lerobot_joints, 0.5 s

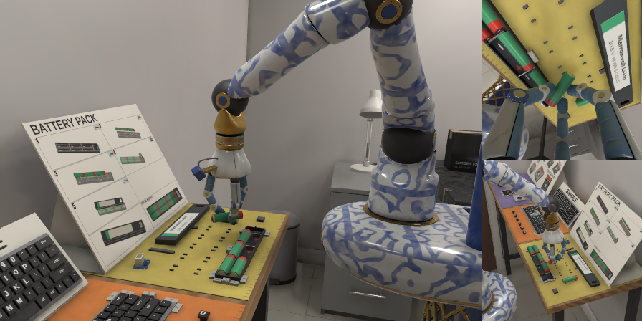R joints -69 36 -63 118 34 50 49, 434 103 62, 1 -11 -99, 49 -87 10, 20, tips 0 -20 147, 14 10 145, -14 10 145. Torso joints 521. Camera 256 968 378, 17 -96 -22, -98 -18 3
{"j1.pos": -69.3, "j2.pos": 36.4, "j3.pos": -62.7, "j4.pos": 118.0, "j5.pos": 34.3, "j6.pos": 49.8, "j7.pos": 48.6, "grip.pos": 14, "thumb_x.pos": 0.0, "thumb_y.pos": -20.1, "thumb_z.pos": 147.0, "index_x.pos": 13.8, "index_y.pos": 10.0, "index_z.pos": 145.5, "middle_x.pos": -13.6, "middle_y.pos": 9.9, "middle_z.pos": 145.4, "t1.pos": 521.3}

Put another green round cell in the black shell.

{"j1.pos": -89.6, "j2.pos": 29.7, "j3.pos": -59.7, "j4.pos": 127.4, "j5.pos": 17.9, "j6.pos": 33.2, "j7.pos": 28.9, "grip.pos": 4, "thumb_x.pos": 0.0, "thumb_y.pos": -14.8, "thumb_z.pos": 145.1, "index_x.pos": 12.0, "index_y.pos": 7.0, "index_z.pos": 144.4, "middle_x.pos": -11.7, "middle_y.pos": 6.8, "middle_z.pos": 144.3, "t1.pos": 520.3}
